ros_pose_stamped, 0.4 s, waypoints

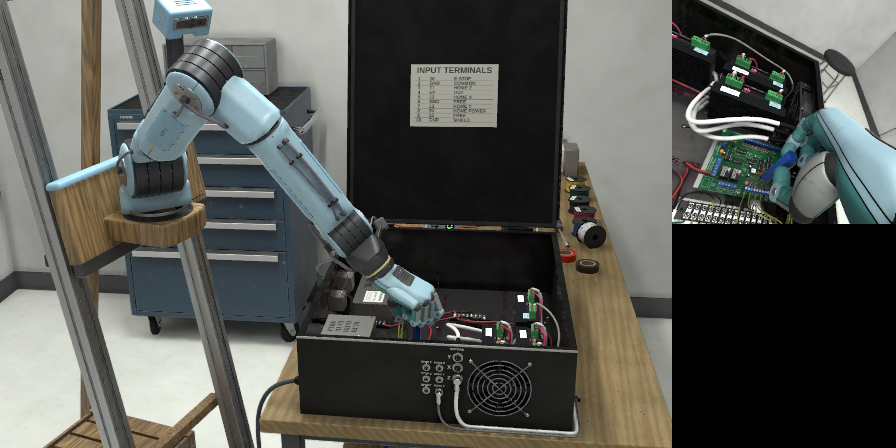R 806 -79 886, 3 17 -98, 100 4 4, 3, tips 17 33 106, 19 58 108, 6 45 66, -10 42 58, -22 41 53. Camera 1310 -1494 1633, -40 85 -34, 91 42 -3
pose: {position: {x: 0.8061, y: -0.0792, z: 0.8861}, orientation: {x: -0.689, y: -0.719, z: -0.073, w: 0.050}}
gripper: {position: 0.0031}
thumb: {thumb_x: 0.0174, thumb_y: 0.0333, thumb_z: 0.1062}
index: {index_x: 0.0185, index_y: 0.0582, index_z: 0.1077}
middle: {middle_x: 0.0063, middle_y: 0.0445, middle_z: 0.0655}
ring: {ring_x: -0.0099, ring_y: 0.0417, ring_z: 0.0582}
little: {little_x: -0.0219, little_y: 0.0407, little_z: 0.0529}

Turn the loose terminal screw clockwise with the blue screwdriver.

pose: {position: {x: 0.8044, y: -0.0809, z: 0.8849}, orientation: {x: -0.912, y: -0.401, z: -0.082, w: 0.018}}
gripper: {position: 0.0000}
thumb: {thumb_x: 0.0175, thumb_y: 0.0361, thumb_z: 0.1051}
index: {index_x: 0.0193, index_y: 0.0535, index_z: 0.1054}
middle: {middle_x: 0.0063, middle_y: 0.0447, middle_z: 0.0652}
ring: {ring_x: -0.0099, ring_y: 0.0427, ring_z: 0.0578}
little: {little_x: -0.0216, little_y: 0.0407, little_z: 0.0527}
